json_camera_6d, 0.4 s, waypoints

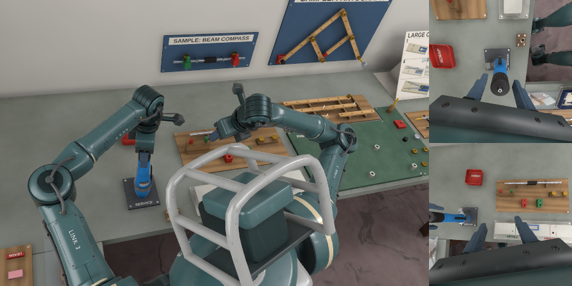R 25 -26 1153, -37 25 89, 85 -30 44, 60. L -196 33 1142, -17 65 74, 5 76 -65, 54. Base. Camera 1112, 17 -65 -74
{"right": {"position": [0.025, -0.026, 1.153], "rotation": [-0.376, -0.921, 0.105, 0.848, -0.297, 0.439], "gripper": 0.060}, "left": {"position": [-0.196, 0.033, 1.142], "rotation": [0.984, 0.079, 0.160, 0.045, 0.757, -0.652], "gripper": 0.054}, "base": [0.000, 0.000, 0.000]}

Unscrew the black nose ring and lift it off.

{"right": {"position": [0.025, -0.026, 1.153], "rotation": [-0.376, -0.921, 0.105, 0.848, -0.297, 0.439], "gripper": 0.060}, "left": {"position": [-0.196, 0.034, 1.144], "rotation": [0.984, 0.079, 0.159, 0.044, 0.757, -0.652], "gripper": 0.014}, "base": [0.000, 0.000, 0.000]}
